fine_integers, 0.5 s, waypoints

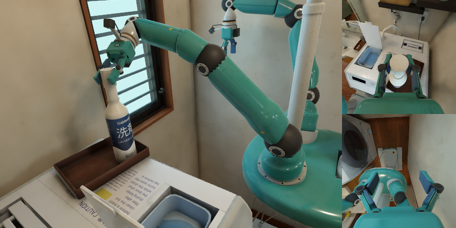R 414 -197 204, 0 0 -100, 0 -100 0, 96. L 482 489 291, -24 85 -46, 96 27 0, 35. Camera -40 851 457, 57 -69 -44, -80 -60 -10
41447,-19727,20369,-31411,-1,19,9598,48160,48943,29087,-13046,-17121,-7860,3503

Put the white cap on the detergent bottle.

41448,-19716,20344,-31412,0,6,9600,48114,48938,27798,-13169,-17092,-7902,0
